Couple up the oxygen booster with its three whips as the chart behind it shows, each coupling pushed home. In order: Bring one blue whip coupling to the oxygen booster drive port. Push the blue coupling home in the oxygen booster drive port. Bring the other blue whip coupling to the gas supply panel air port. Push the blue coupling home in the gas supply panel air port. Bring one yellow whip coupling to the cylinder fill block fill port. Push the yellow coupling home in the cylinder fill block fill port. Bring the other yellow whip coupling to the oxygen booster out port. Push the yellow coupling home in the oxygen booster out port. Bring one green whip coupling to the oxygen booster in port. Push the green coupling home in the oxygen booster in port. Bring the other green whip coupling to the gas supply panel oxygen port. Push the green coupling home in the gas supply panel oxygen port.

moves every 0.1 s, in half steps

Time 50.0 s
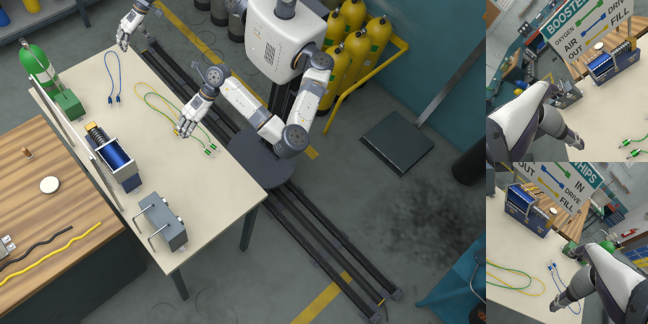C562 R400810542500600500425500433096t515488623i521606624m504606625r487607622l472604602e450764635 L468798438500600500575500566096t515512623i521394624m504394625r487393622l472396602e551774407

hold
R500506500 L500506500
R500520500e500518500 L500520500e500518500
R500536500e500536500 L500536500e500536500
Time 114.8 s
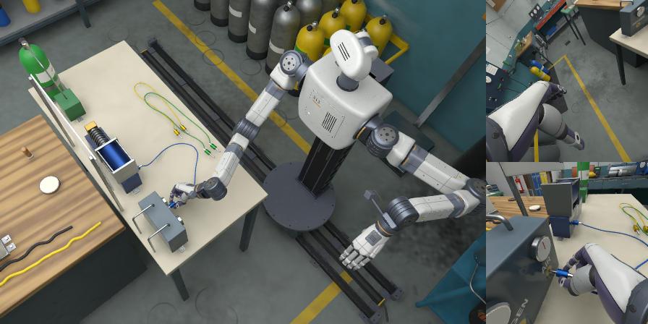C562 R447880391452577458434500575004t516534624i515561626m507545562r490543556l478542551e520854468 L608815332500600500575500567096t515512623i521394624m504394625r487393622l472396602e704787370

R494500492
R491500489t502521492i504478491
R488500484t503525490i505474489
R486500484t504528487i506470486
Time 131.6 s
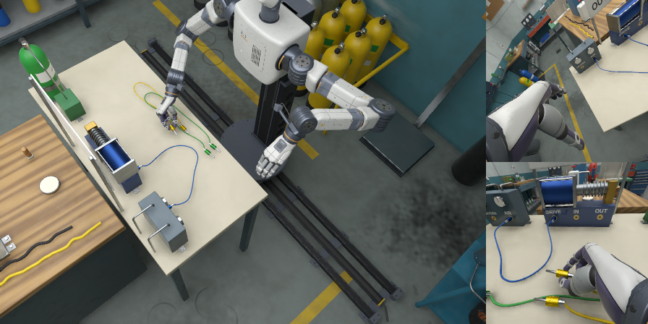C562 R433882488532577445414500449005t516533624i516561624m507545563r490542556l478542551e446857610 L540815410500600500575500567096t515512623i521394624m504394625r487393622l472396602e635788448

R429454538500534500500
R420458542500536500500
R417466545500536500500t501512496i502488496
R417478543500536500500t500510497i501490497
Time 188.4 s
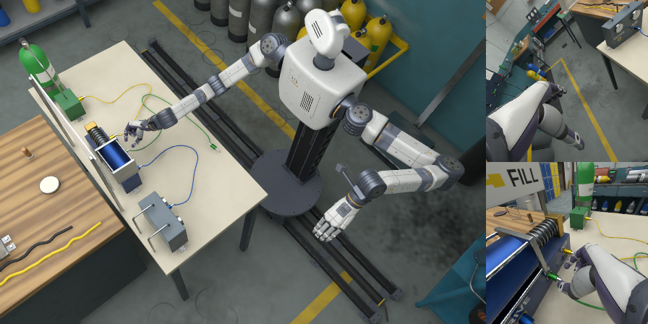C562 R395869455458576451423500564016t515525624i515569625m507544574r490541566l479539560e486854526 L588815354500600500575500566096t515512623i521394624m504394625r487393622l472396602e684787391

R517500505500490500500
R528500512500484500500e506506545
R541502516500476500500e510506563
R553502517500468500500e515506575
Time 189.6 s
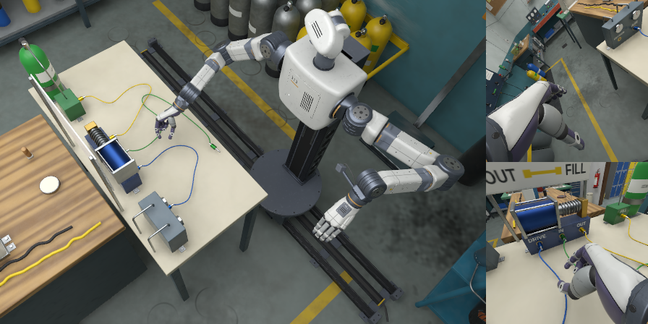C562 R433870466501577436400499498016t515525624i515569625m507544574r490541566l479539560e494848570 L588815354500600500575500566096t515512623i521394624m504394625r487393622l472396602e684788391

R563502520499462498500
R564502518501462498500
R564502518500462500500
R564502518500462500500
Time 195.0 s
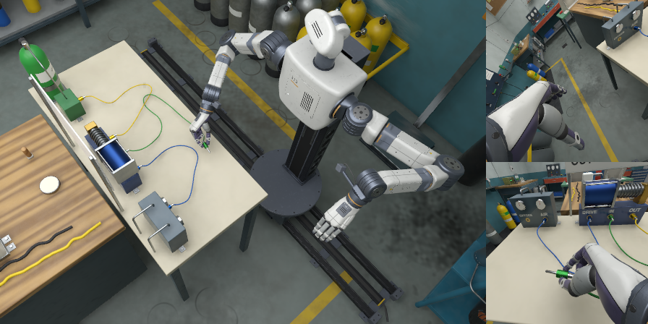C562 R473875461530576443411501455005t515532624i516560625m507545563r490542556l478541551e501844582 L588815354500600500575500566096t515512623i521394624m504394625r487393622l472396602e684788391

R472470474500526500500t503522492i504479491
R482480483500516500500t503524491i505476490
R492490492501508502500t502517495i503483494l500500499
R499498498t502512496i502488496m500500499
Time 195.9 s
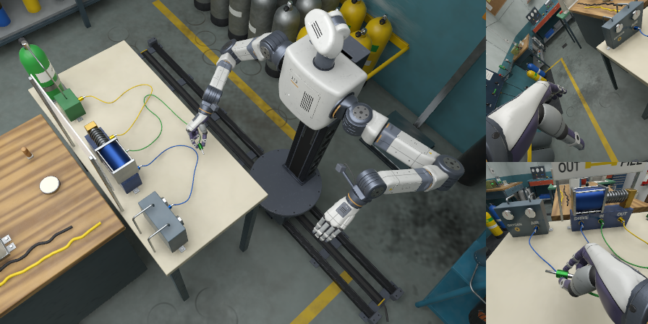C562 R470871457523577440406500465005t515532624i516560625m507545562r490543556l478541550e502852574 L588815354500600500575500566096t515512623i521394624m504394625r487393622l472396602e684788391

B500520500
R503500497 B500534500
B500545500
B500554501
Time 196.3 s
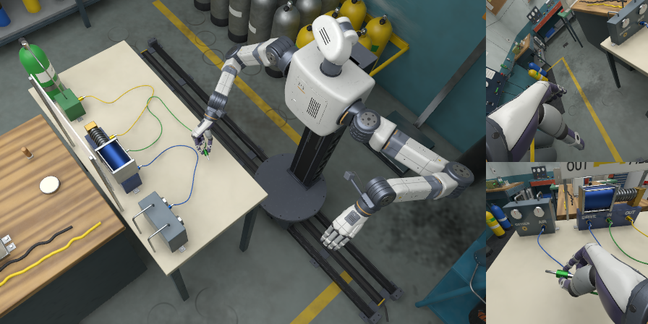C562 R478872448523576440406500465005t515532624i516560625m507545562r490543556l478541550e511852565 L596815345500600500575500566096t515512623i521394624m504394625r487393622l472396602e692788382

B500560501
B501560500
B501558500
B499552501
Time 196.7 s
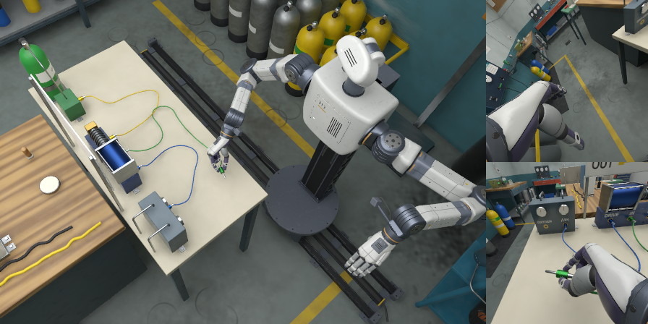C562 R496872427523577440407500465005t515532624i516560625m507545562r490543556l478541550e528852544 L614815324500600500575500566096t515512623i521394624m504394625r487393622l472396602e710788362

B500545501
B501534500
B500521500
B500508500
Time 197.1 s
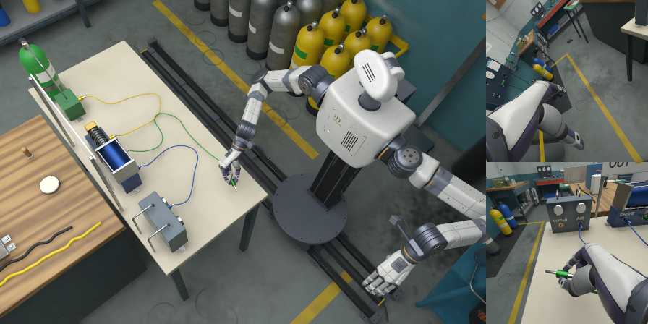C562 R507871414523577440407500464005t515532624i516560625m507545562r490543556l478541550e539852532 L626815311500600500575500566096t515512623i521394624m504394625r487393622l472396602e721788350

hold
hold
hold
hold
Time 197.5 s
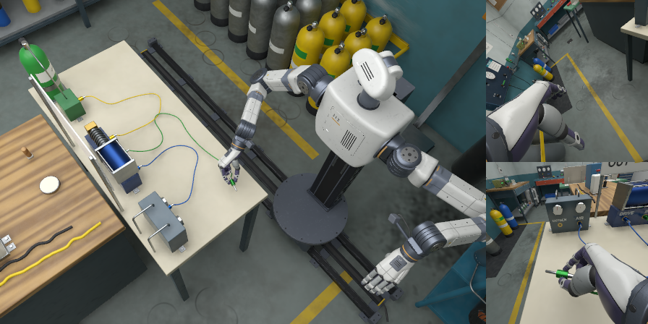C562 R506872416523577440407500464005t515532624i516560625m507545562r490543556l478541550e539852533 L624815313500600500575500566096t515512623i521394624m504394625r487393622l472396602e720788350

B500500500
R497500495500504500500
R491500493500508500500
R487502488500516500500
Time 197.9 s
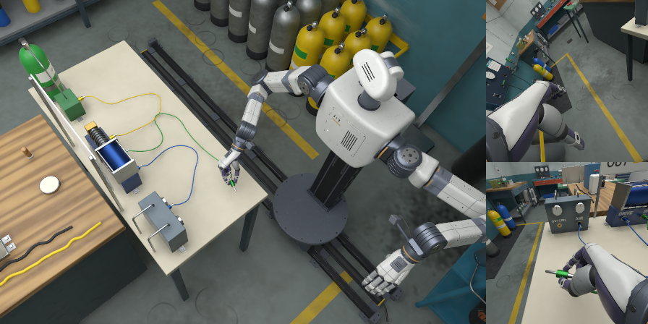C562 R505872414521577439406500467005t515532624i516560625m507545562r490543556l478541550e539853531 L625815313500600500575500566096t515512623i521394624m504394625r487393622l472396602e720788350

R483502481500522500500
R479502471500528500500
R476504468500534500500
R474504468500536500500t503515496i502485495m500500501
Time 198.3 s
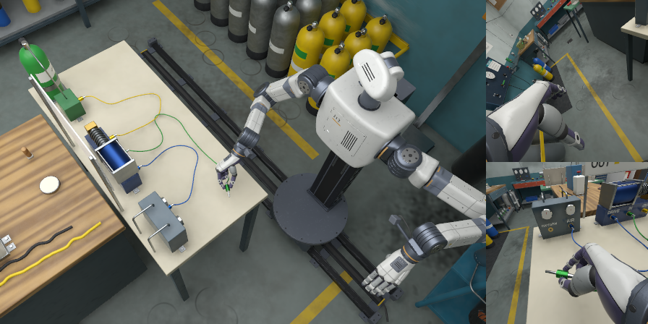C562 R500872409509576436401501487005t515532624i516560625m507545562r490543556l478541550e544863519 L625815312500600500575500566096t515512623i521394624m504394625r487393622l472396602e720788350

R472504467502536501500t503518494i503483493
R472504467501536502500t503521493i503480492
R472504465499538502500t503523491i504478490
R472502465500538500500t504526490i505475489e513518416
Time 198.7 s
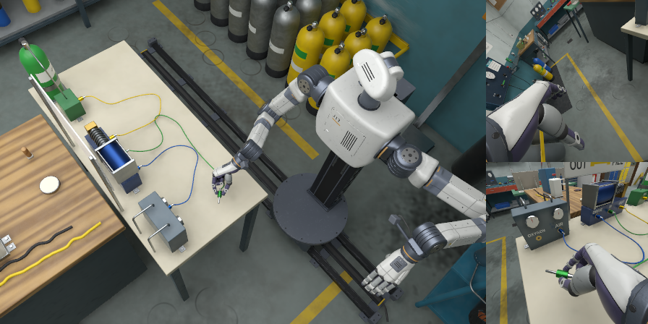C562 R493873402491576436401500515004t515533624i516559625m507545563r490543556l478541550e549870501 L625815312500600500575500566096t515512623i521394624m504394625r487393622l472396602e720788350

R472502465502536501500t504527489i505474488
R472504465502536501500
R472504465500536500500e494498424
R472504465500536500500e475488433
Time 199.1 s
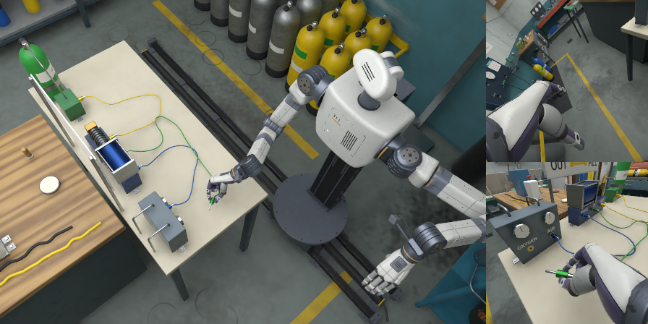C562 R487874394474577441409500541004t516533624i516559625m507545563r490543556l478541550e550871484 L625815312500600500575500566096t515512623i521394624m504394625r487393622l472396602e720787350

R470504465500536500500t503524491i504477491e469482433
R472504465500536500500t502515495i502485495m500500499e469476433
R472504465502536501500t502512496i502489496e471472434
R474508468502530501500i502488496e474472439
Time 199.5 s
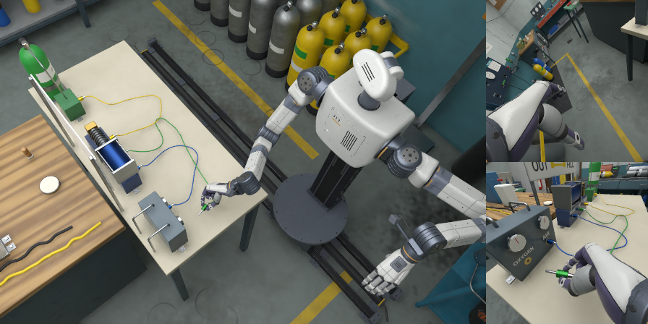C562 R480874387459577451423500564004t515533624i515560626m507545562r490543556l478541550e543866469 L625815312500600500575500566096t515512623i521394624m504394625r487393622l472396602e720787350

R475512470500524500500e484476446
R476518475500518500500t502511497e494482455
R481520480500512500500t502513496i502486495m500500501e499486466
R487518486t502511497i502487496
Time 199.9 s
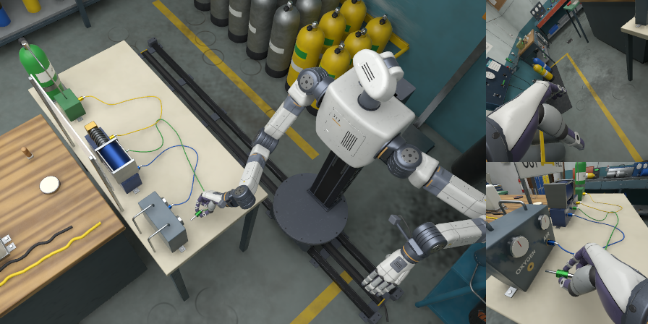C562 R474878381452577458433500575005t515533624i515560626m507545562r490543556l478541550e541862459 L625815312500600500575500566096t515512623i521394624m504394625r487393622l472396602e720788350

R492514492
R495508496
Rt502512496i502488496
hold
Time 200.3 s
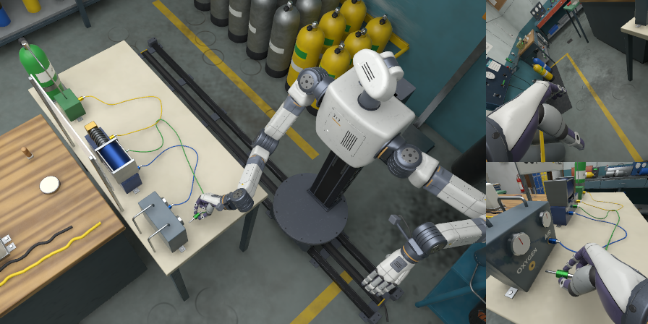C562 R473880380452577458434500575005t515532624i516560626m507545563r490543556l478541550e541862458 L625815312500600500575500566096t515512623i521394624m504394625r487393622l472396602e720787350

hold
R486500492
R471498484
R470498481
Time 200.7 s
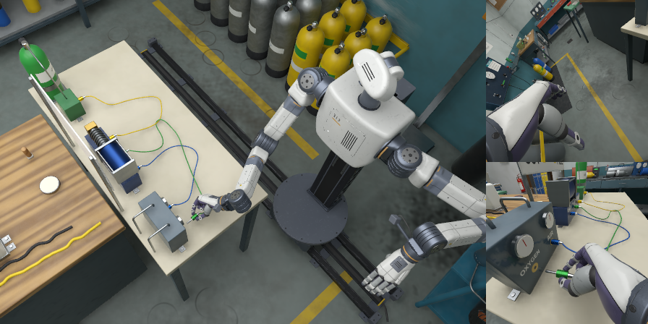C562 R470880379452577458434500575005t515533624i516560626m507545563r490543556l478541550e540860456 L625815312500600500575500566096t515512623i521394624m504394625r487393622l472396602e720787350

R478500483
R486500490
hold
R500500500
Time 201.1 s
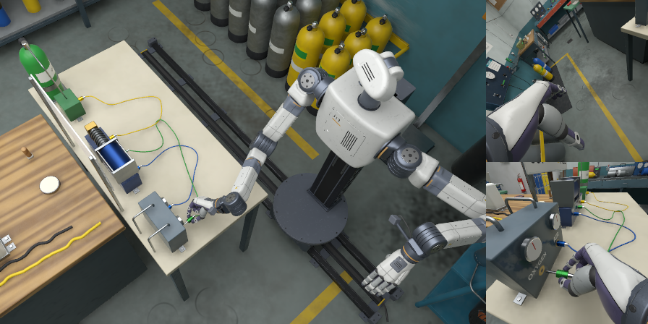C562 R467880376452577458434500575005t515533624i516560626m507545563r490543556l478541550e538858453 L625815312500600500575500566096t515512623i521394624m504394625r487393622l472396602e720787350

hold
hold
R497502497
R493502494
R492500492
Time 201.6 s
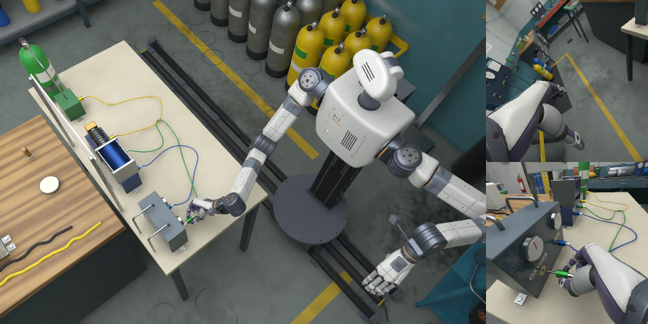C562 R466880375452577458434500575005t515533624i516560626m507545563r490543556l478541550e538857452 L625815312500600500575500566096t515512623i521394624m504394625r487393622l472396602e720787350

R490498491
R493500490
R497500489
R498500491
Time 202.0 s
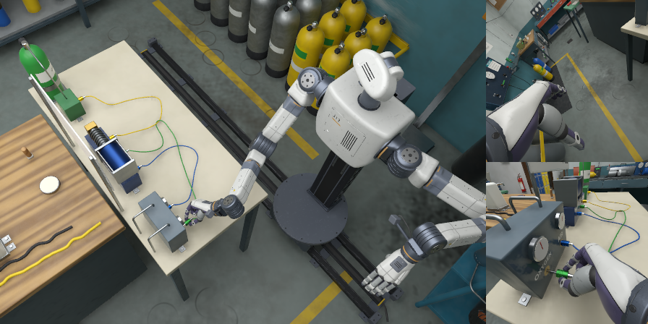C562 R464880373452577458434500575005t516533624i516560626m507545563r490543556l478541550e537856450 L625815312500600500575500566096t515512623i521394624m504394625r487393622l472396602e720787350

R500500492
hold
hold
hold
Rt501517494i503482493l500500501
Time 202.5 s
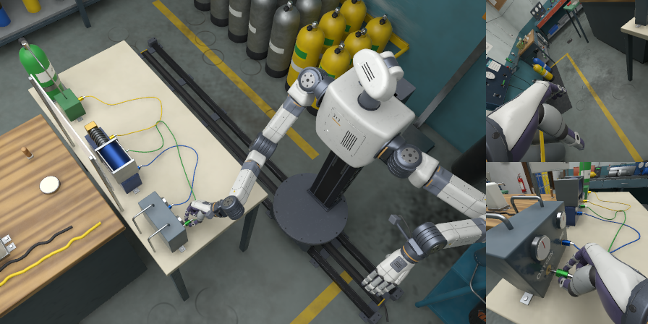C562 R464880372452577458434500575005t517533624i515560626m507545563r490543556l478541550e538855449 L625815312500600500575500566096t515512623i521394624m504394625r487393622l472396602e720787350

Rt501518494i504481492
R497500495i504480492
R494500492
R491498487t500521492i502479491
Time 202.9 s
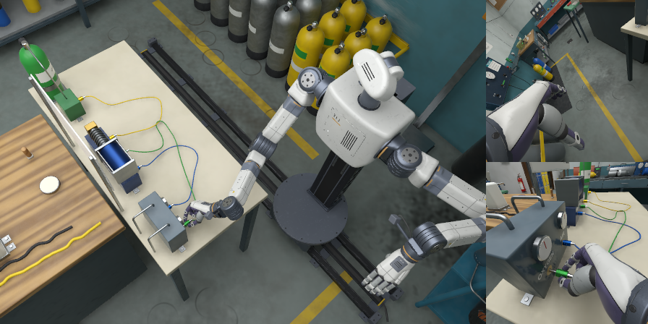C562 R464880372452577458434500575004t517533624i518560625m507545563r490544556l478542551e537855448 L625815313500600500575500566096t515512623i521394624m504394625r487393622l472396602e720787350

R490498483t501525490i502475489
R488498482t503529488i504471486
R488500482t505532485i506467483
Rt505535483i506463480
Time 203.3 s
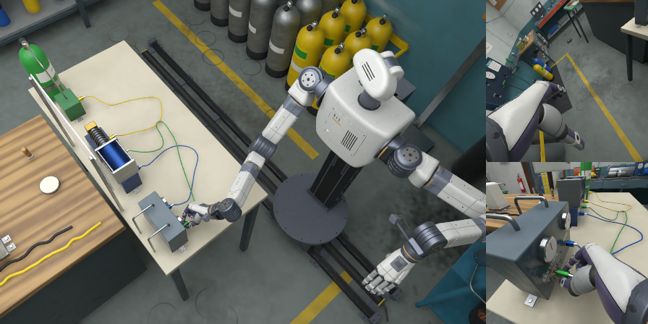C562 R462880370452577458434499575003t515534623i516560625m507545563r490544556l478542551e537852446 L625815313500600500575500566096t515512623i521394624m504394625r487393622l472396602e720787350

Rt506538480i508461477
hold
Ri509460476
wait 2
R497502495t503520492i504477491
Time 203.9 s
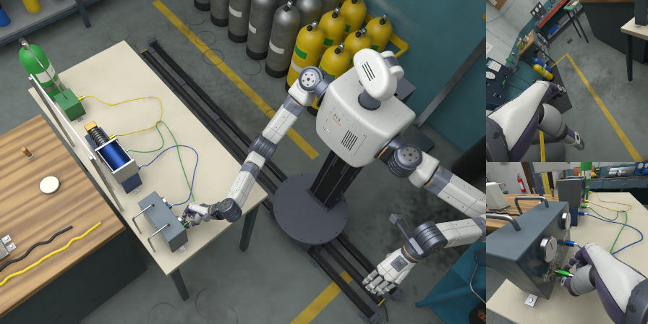C562 R462880370452577458434499575003t515535623i515561625m507545563r490544556l478542551e537852446 L625815313500600500575500566096t515512623i521394624m504394625r487393622l472396602e720787350

R500502500t500501500i500499500
Rt500498500i500502500
Rt500496500i500504500
Rt500496500i500503500
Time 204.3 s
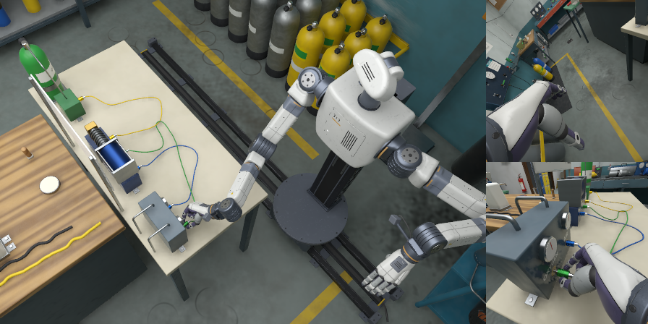C562 R462880370452577458434500575007t515532624i515564626m507545563r490544556l478542551e537853446 L625815312500600500575500566096t515512623i521394624m504394625r487393622l472396602e721787350

R500500500t500497500
Ri500501500
Rt500498500m500498503r500498503l501498502
R506502508m500499504r500499503l501497503
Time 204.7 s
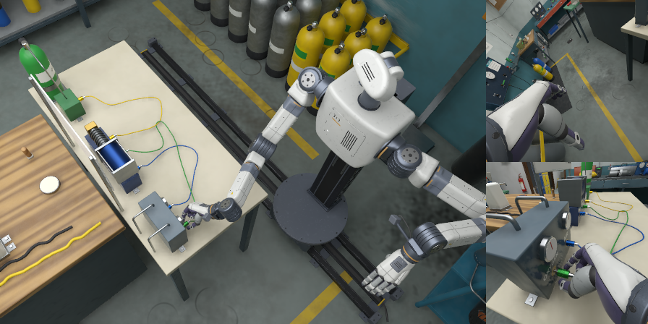C562 R462880370452577458434500575011t515529624i515566626m507544564r490542557l478540552e537853446 L625815312500600500575500566096t515512623i521394624m504394625r487393622l472396602e720787350

R513502514t500498501m499499507r500499505l500499504
R514502516500502500500r500499503l500500503
R515500514r500497504l501500502e501512519
R508500508m500500502r500498504l501500502
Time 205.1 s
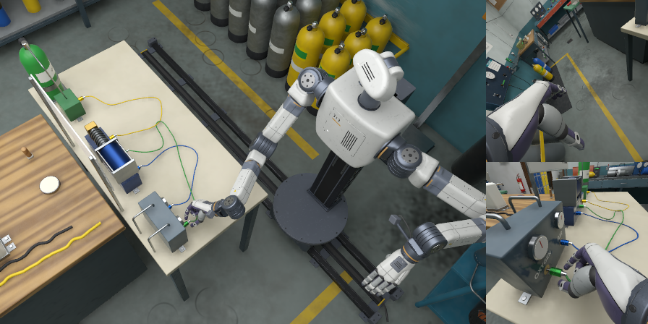C562 R465880373451577458434500575012t514527624i515566626m506543570r490540562l478539556e538856450 L625815312500600500575500566096t515512623i521394624m504394625r487393622l472396602e720788350

R501500502m500500502
Rm500500502r500500502l500500502
Rt500506500i500494500m500500503r500501502l500500503
hold
Ri500493500
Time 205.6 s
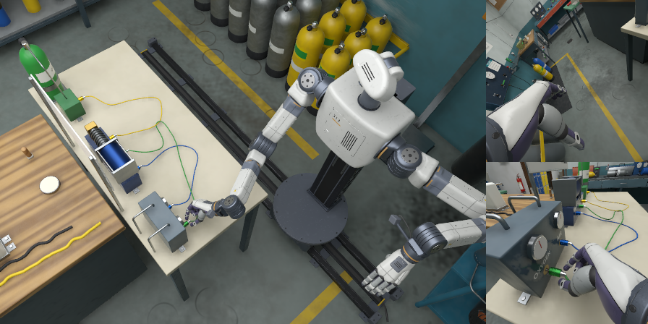C562 R465880373451577458434500575006t515531625i515562626m506543573r490540566l478539559e537856450 L625815312500600500575500566096t515512623i521394624m504394625r487393622l472396602e720788350

Rt501505500i501493500
Rt501505500i501493500
Rt500505500i501493500
Rt500506500i500498499
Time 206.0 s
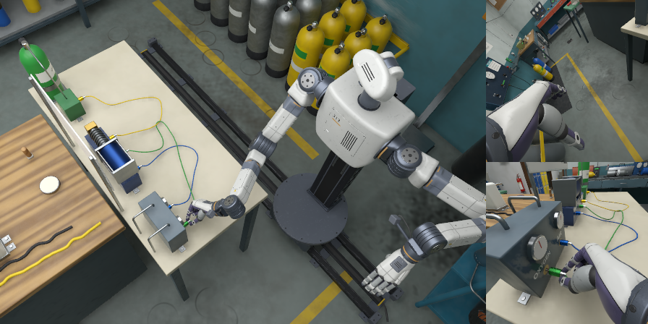C562 R465880374451577458434500575000t515535625i516557627m506543574r490541566l478539560e537856450 L625815312500600500575500566096t515512623i521394624m504394625r487393622l472396602e720788350

Rt500503499i501495498
R500502500t501512496i502485495m500500499r500500499l501500499
Rt502521492i504477491m500500497r500500497l501500497
Rt503527490i505473488
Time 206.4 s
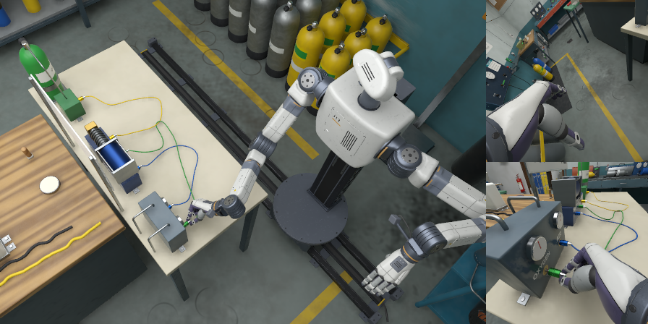C562 R465880374451577458434500576000t515535625i516554626m506543573r490541565l479539559e537856451 L625815312500600500575500566096t515512623i521394624m504394625r487393622l472396602e720788350

Rm500500497r500500497
R499500496m500500497r500500497l500500498
R495500488m500500497l500500498
R488500482m500500497r500500497l500500498
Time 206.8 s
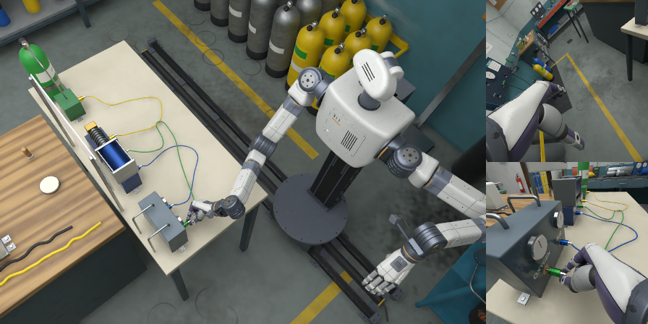C562 R465881373451577459435500576000t514537625i516555627m506543569r490540561l479540556e537856450 L625815313500600500575500566096t515512623i521394624m504394625r487393622l472396602e720788350

R483500479m500500497r500500497l501501498
R478500475498498501500
R475500472m500500497r500501497l500501498
R478500475
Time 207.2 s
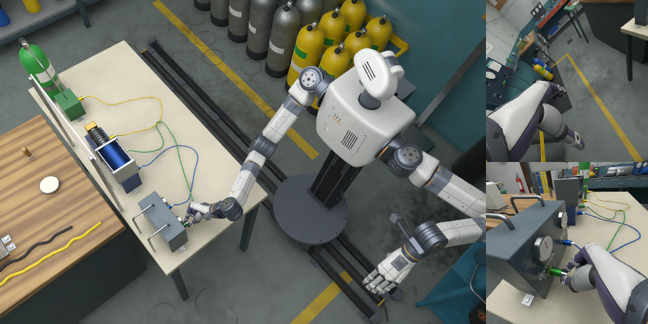C562 R463881371451577458435500576000t513538625i516555627m506543566r490541558l479540553e536853447 L625814313500600500575500566096t515512623i521394624m504394625r487393622l472396602e720788350

hold
R491498487m500501498r499501499l500501499
R495500495
R500500500
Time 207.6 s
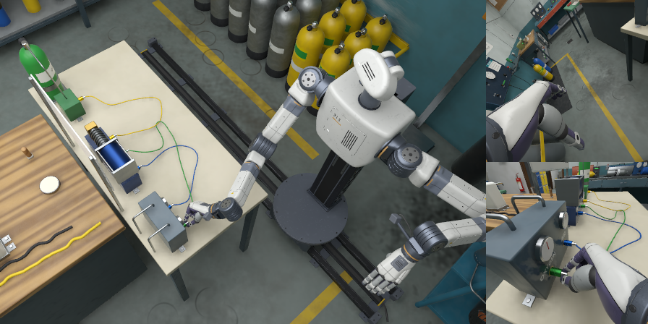C562 R463880371451577458435500576000t513538625i516555627m506544563r490542557l478542552e537853447 L625815313500600500575500566096t515512623i521394624m504394625r487393622l472396602e720788350

R502500501r500501499l500500499
hold
hold
Ri505473488m500501500r500501500
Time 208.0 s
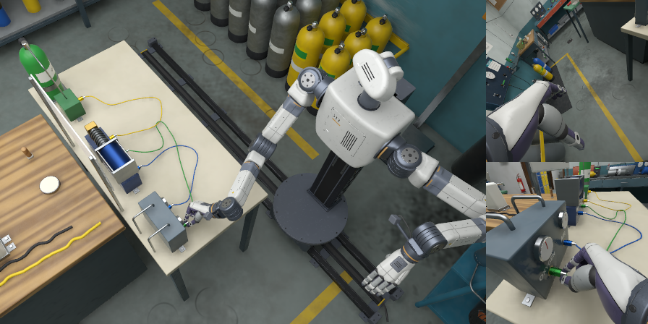C562 R463881371451576458434500575000t514538625i516555627m506544563r490543556l478542551e537854448 L625815312500600500575500566096t515512623i521394624m504394625r487393622l472396602e720788350

Rt502516493i503481492m500500502r500499502l500499501
Rt502503498i501496497m500498507r500498506l501498505
Rt501494500i499506499m500500508
R502498501t500493500i499508499m500499507r500499508
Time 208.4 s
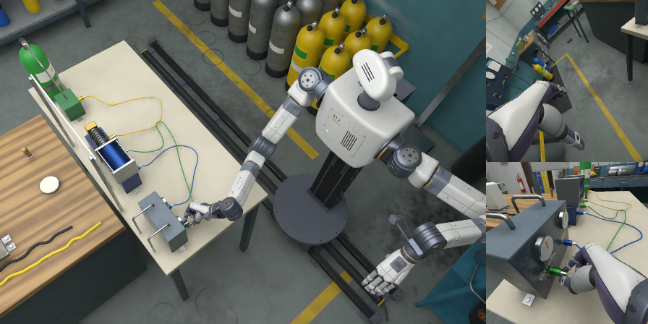C562 R463881371452576458434500575000t515536624i516557626m506543569r490541561l479540555e537854448 L625815312500600500575500566096t515512623i521394624m504394625r487393622l472396602e720788350

Rt500493500i499508499m500501504l500500502
R499500502t500497500r500499503l500500502
Ri500501500m500500502r500500501
R499500502t500495500i500505500l500500502
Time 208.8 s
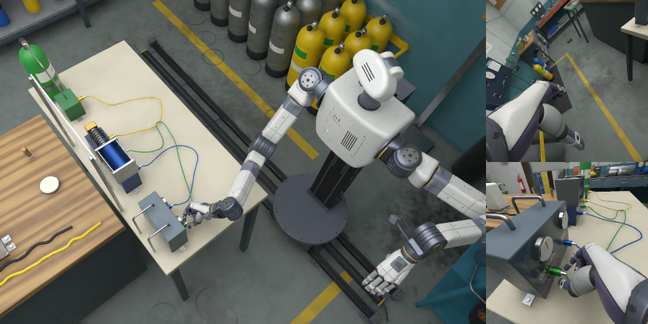C562 R463880371451576457434500575009t515530624i515564625m506544573r490540566l478539557e537854448 L625815312500600500575500566096t515512623i521394624m504394625r487393622l472396602e720788350

R501496502
R505490505i500504500
R513474512l501500501
R522456519
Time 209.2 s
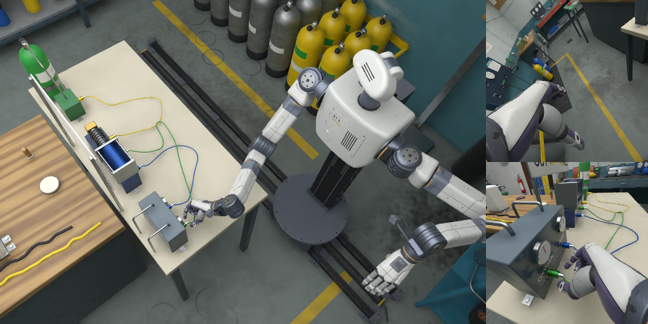C562 R465876373451576457434500575015t515525624i515568625m506544574r490540566l479539559e537855449 L625815312500600500575500566096t515512623i521394624m504394625r487393622l472396602e720788350

R530438525
R535424531e495506519
R536420533e491502518
R535422531
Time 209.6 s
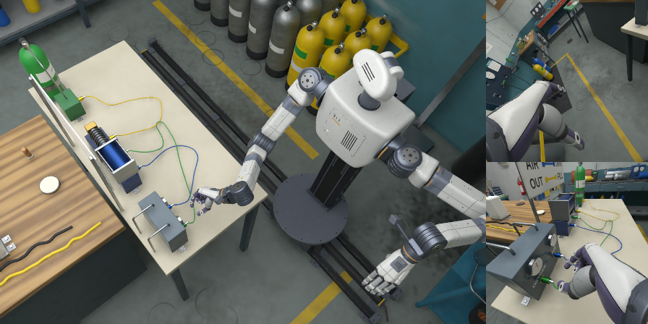C562 R472862379451576457434500575016t515525624i515568625m506544574r490540566l479539559e536857454 L625815312500600500575500566096t515512623i521394624m504394625r487393622l472396602e720787350

R527444522
R517462515
R508482508
hold
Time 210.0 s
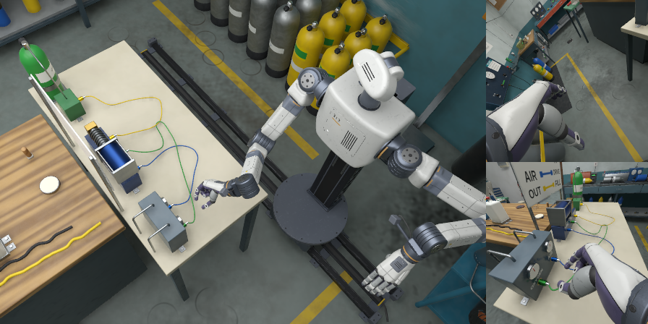C562 R476853383452576457434500575016t515525624i515568625m506544574r490540566l479539559e536857454 L625815312500600500575500566096t515512623i521394624m504394625r487393622l472396602e720787350

hold
hold
hold
hold
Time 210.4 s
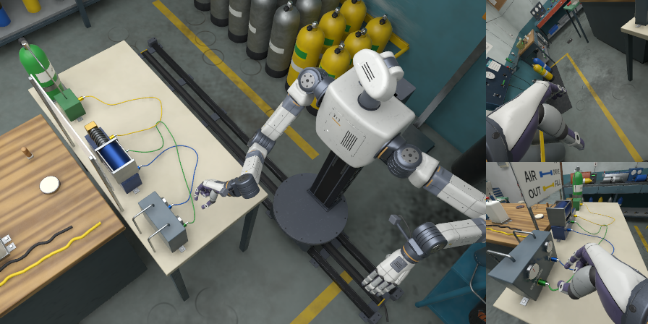C562 R476853383451576457434500575016t515525624i515568625m506544574r490540566l479539559e536857454 L625815312500600500575500566096t515512623i521394624m504394625r487393622l472396602e720787350

hold
hold
hold
hold
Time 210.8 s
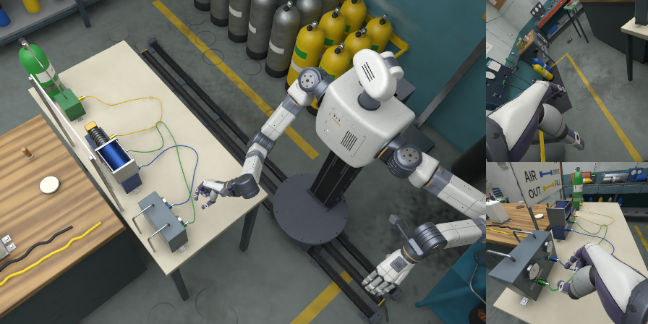C562 R476853383451576457434500575016t515525624i515568625m506544574r490540566l479539559e536857454 L625815312500600500575500566096t515512623i521394624m504394625r487393622l472396602e720787350

done
